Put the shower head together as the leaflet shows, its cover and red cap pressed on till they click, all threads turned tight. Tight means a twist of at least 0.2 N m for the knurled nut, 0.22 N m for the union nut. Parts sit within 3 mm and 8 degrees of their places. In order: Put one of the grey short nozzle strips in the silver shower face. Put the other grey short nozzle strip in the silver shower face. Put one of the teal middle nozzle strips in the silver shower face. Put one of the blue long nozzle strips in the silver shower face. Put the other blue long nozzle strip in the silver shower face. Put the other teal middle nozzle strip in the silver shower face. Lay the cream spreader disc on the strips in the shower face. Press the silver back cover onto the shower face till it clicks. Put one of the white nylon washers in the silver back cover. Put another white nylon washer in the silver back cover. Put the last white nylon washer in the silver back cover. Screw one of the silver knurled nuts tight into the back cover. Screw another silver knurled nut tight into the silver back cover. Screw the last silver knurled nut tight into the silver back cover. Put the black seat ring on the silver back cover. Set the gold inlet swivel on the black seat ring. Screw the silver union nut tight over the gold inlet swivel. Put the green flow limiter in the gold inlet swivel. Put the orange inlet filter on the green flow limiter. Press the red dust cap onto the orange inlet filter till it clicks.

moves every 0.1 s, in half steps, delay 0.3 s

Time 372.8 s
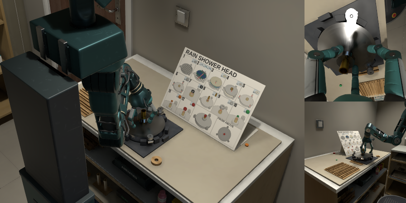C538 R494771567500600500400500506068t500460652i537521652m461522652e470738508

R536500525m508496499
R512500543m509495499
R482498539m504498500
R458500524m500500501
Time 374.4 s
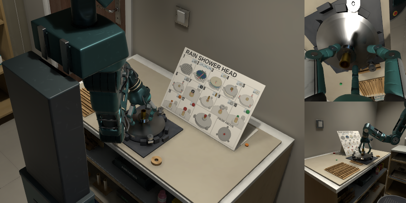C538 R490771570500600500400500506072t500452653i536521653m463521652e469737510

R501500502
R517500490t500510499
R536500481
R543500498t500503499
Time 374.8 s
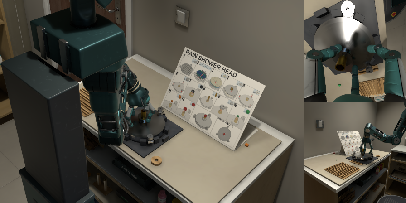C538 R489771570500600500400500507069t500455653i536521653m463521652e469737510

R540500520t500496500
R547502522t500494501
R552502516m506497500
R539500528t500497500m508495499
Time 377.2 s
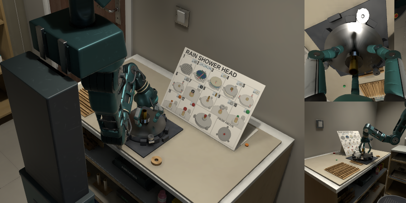C538 R501772571500600500400500506072t500459652i536521652m457525653e473737512

R459498526m500500501
R456500531
R460498537i494497499m499501500
R459498516i493496499
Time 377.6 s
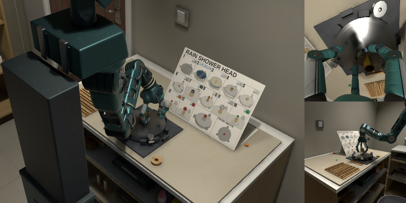C538 R502772578500600499400500506070t500458652i541523653m465520652e473734518

R458500487i493496499
R477502462i498499500
R497500452i501500500
R495500446t500504500
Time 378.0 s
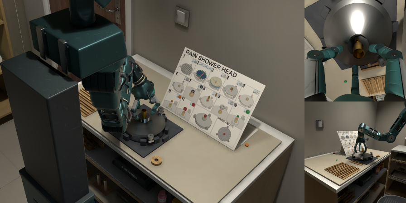C538 R492772582500600500400500506068t500458652i537521652m464521652e469733519

R488500451498494501500t500507500
R512500489498458501500t500509499
R540500523498418501500t500510499
R535500526500400500500
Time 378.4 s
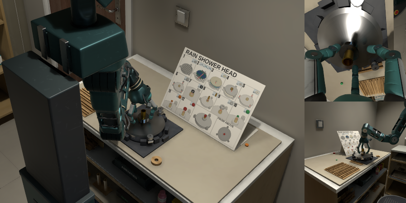C538 R491772573500600500400500506072t500451653i536521652m463521652e469737511

R516500511500398500500t500502500
R504498502503398500500t500498500
R502498499503404500500t500497500
R502500499502442499500t500497500
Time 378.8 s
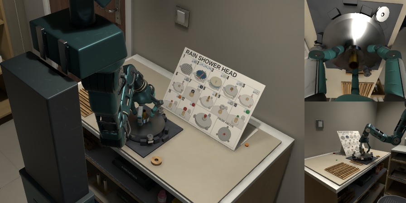C538 R496772575500600499414499449066t500461652i537521652m463521652e471739505

R501500502502480499500
hold
hold
hold
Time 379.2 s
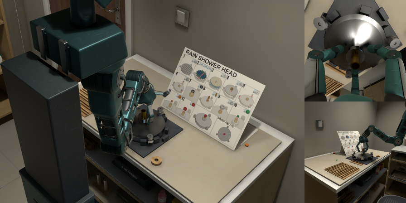C538 R496772575500600500454500411068t500458652i537521652m463521652e472740501

hold
R500500497
R500500497
hold
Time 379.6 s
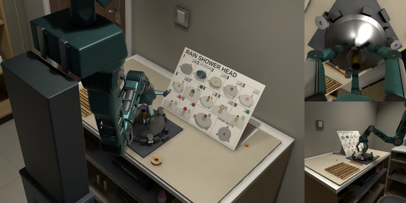C538 R496772575500600500454500411068t500458652i537521652m463521652e472740501

hold
Rt500504500i496498500m504498500
hold
Rt500504500m504498500
Rt500504500i496498500m504498500
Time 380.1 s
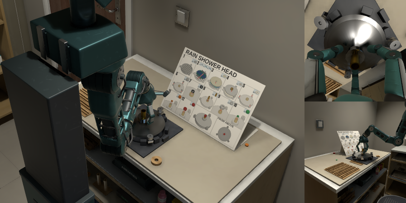C538 R496772575500600500454500411068t500458652i536521652m463521652e472740500

Rt500504500m504498500
Rt500504500i496498500m504498500
Rt500504500i497498500m504498500
Rt500504500i497498500m504498500
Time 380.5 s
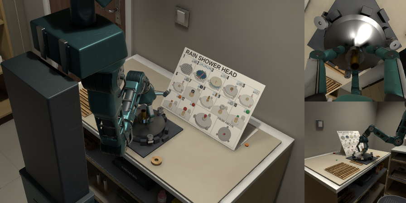C538 R496772575500600500454500411057t500463652i532518652m468518652e472740500

Rt500504500i497498500m504498500
Rt500504501i497498501m499500500
Rt500499500i497498500
Rt500499500i496498501
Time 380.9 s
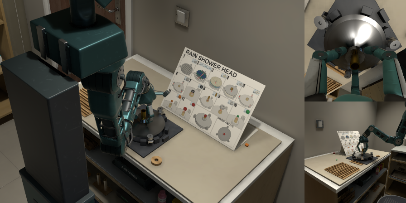C538 R496772575500600500454500411048t500468652i528516652m472516653e472740500

Rt500514495i484491493m519489493
Rt500529487i469482481m535480481
Rt500537479i459476467m544474467
R500500500i459477468m543475468
Rt500535480i460477469
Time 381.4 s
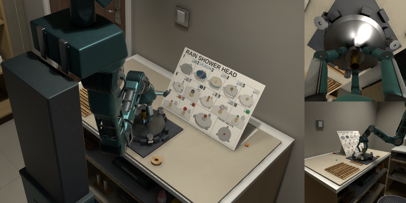C538 R496772575500600500454500411043t500471652i525514652m473516652e472740500

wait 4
R500498500
hold
hold
R500498500500530500500
R500498500500560500500
R500498500500572500500
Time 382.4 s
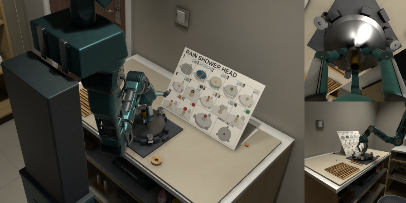C538 R496772575500600500454500411041t500472651i524514652m473515652e472740500

R500498500500570500500
R500498500500546500500
hold
Ri461478471m543476469
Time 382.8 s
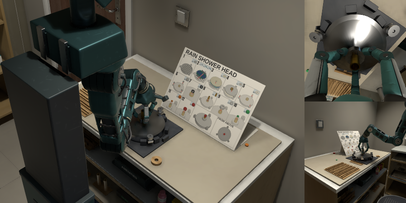C538 R496772575500600500416500446041t500471652i524514651m474515652e471739504

hold
hold
hold
Rt500519492i478487489m525486488
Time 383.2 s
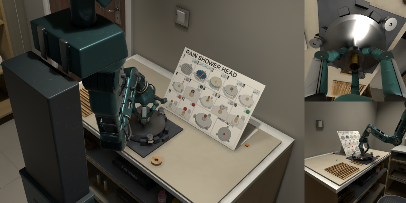C538 R496772575500600500415500447041t500471652i523514651m474515652e471739505

Rt500499500i499500500m501500500
Ri501500500m499500500
Rt500499500i501501500m499501500
Rt500499500i501501500m499501500
Ri501501500m498501500
Rt500492500i509505500m493504500
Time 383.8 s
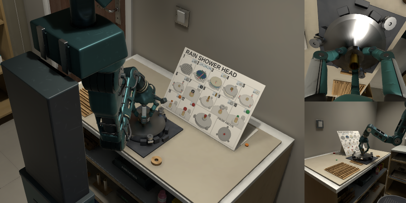C538 R496772575500600500414500448046t500468652i526515652m472516652e471739505

Rt500490500i511507500m492505500
Rt500492500i509505500
hold
hold
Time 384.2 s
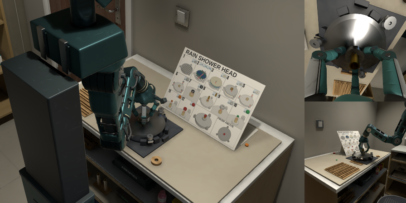C538 R496772575500600500414500449060t500461652i532519652m466519653e471739505

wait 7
R500492500
R500484500
R500480500
R500482500
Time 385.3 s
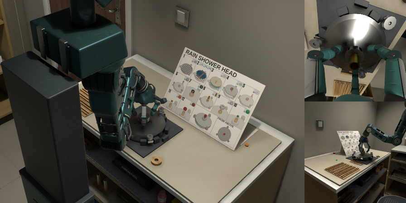C538 R496772575500600500414500449068t500458652i537521652m463521653e471739505

R500490500
hold
hold
R500480500t500502500i498499500m503499500
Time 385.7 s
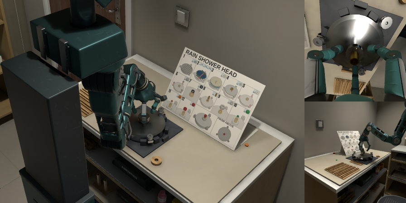C538 R496768575500600500414500449068t500458652i537521652m463521653e471738507

R503460500t500508500i493496500m507496500
R516440498503504500500t500512500i490494500m511494500
R534430492504508502500t500511500i490494500m511494500
R563442488508512504500t500511500i490494500m511494500
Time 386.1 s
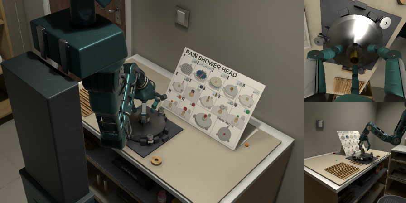C538 R496763575500600500414500449064t500460652i535520652m465520653e472738509

R588462484512516506500t500511500i490494500m511494500
R600474480515518506500t500511500i490494500m511494500
R603480481516520508500t500511500i490494500m510494499
R603482481514520509500t500504500i496498500m505497499
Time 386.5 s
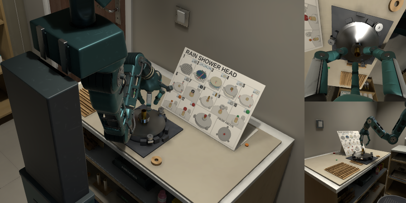C538 R506752573498600505411501455038t500473652i524514652m476514653e478736513

R600482480513520508500t500504500i496498500m503498500
R601482482513520508500t500504498i495497497m506497497
R603482481513520510500t500514493i482490489m518490489
R603482481513520510500t500501499i498499499m502499499
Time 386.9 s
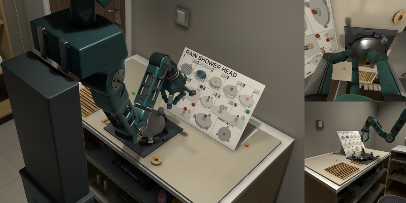C538 R529747569493598517405499469016t500484652i515509652m486508652e489733512

R601482482514520509500t500508496i489494494m510494494
R600484480513518510500t500495503i505503504m494504504
R600482480514518512500t500499501i500500501m500500501
R600482480512520513500t500497502i502501502m498501502
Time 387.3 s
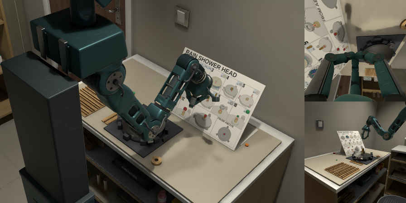C538 R551743565489595528402493483002t500490650i508505649m493504649e503728512

R603482481511520512500t500497502i503502502m496502502
R603482481511518512500
R603482481512518513500
R601484482512518513500
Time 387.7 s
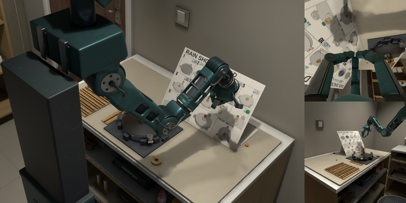C538 R573739560484590539401484496004t500488651i509505651m492505651e519719510

R598484481512518513500
R588484484510516513500
R576486485508512511500
R562490489507510510500
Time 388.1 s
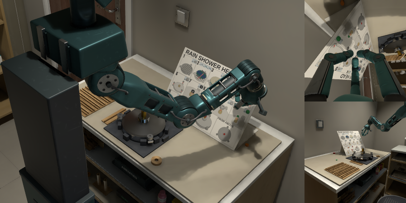C538 R598735556480583551404472509011t500486653i512507652m488507652e534704506

R547492492505508506500
R529494496502506503500
R512498499
hold
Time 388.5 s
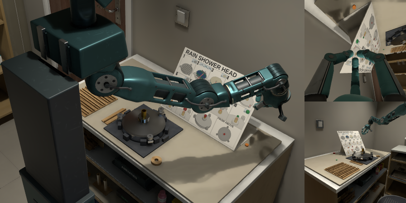C538 R612732553477578558408463514011t500486653i512507652m488507652e546683504

hold
hold
hold
R500504500
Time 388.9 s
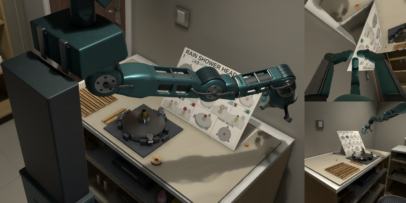C538 R614732553478578558408463515011t500486653i512507652m488507652e547679504

R500512500e500508500
R500524500e500524500
R500536500e500538500
R501546502e500542500
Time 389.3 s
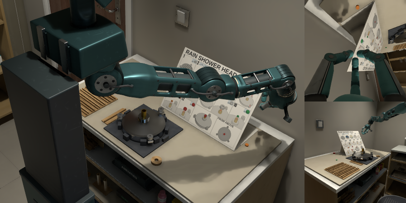C538 R614733553478578558408463515011t500486653i512507652m488507652e547679504

R501554502e501540502
R500550500e500542500
R500542500e500542500
R500544500e500542500
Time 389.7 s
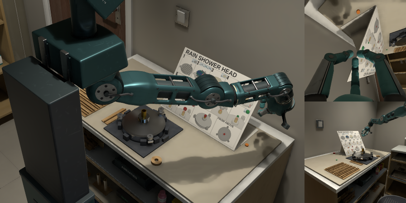C538 R614744553478578558408463515011t500486653i512507652m488507652e547688504

R500544500e500544500
R500544500e500546500
R500544500e500546500
R500546500e500544500
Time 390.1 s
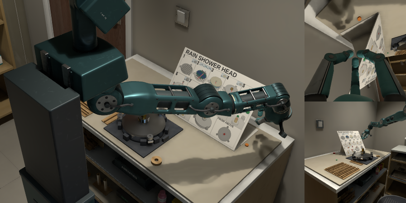C538 R614754553478578558408463515011t500486653i512507652m488507652e547697504

R500544500e500546500
R500542500e500546500
R500544500e500546500
R500538500e500546500
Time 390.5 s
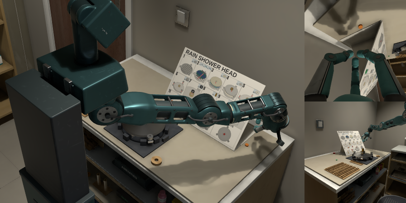C538 R614763553478578558408463515011t500486653i512507652m488507652e547707504

R500528500e498544501
R500514500
hold
hold
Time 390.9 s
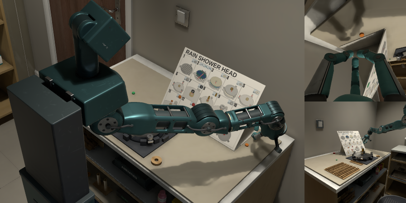C538 R614772553478578558408463515011t500486653i512507652m488507652e547717504

R497502500
hold
hold
R492510506
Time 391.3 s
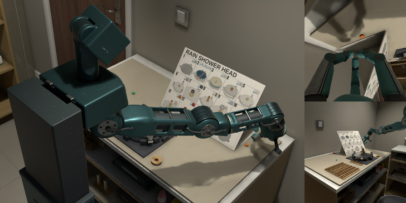C538 R614772553478578558408463515011t500486653i512507652m488507652e547718504

R481520512498500501500
R469532518498498504500
R467536522498498504500
R472532519
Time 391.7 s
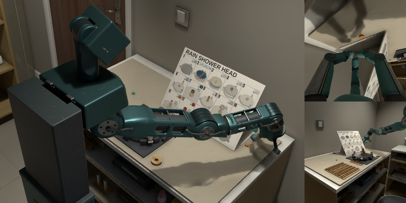C538 R612774554477578558409462515011t500486653i512507652m488507652e546723505

R480522513500500503500
R489510506
hold
hold
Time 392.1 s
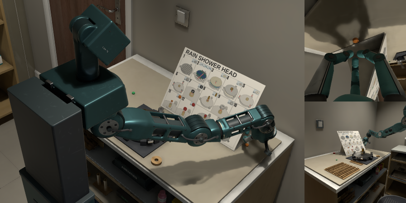C538 R606781558475578557409460515011t500486653i512507652m488507652e542731507

hold
R500508500
R500516500
R500524497
R502526493
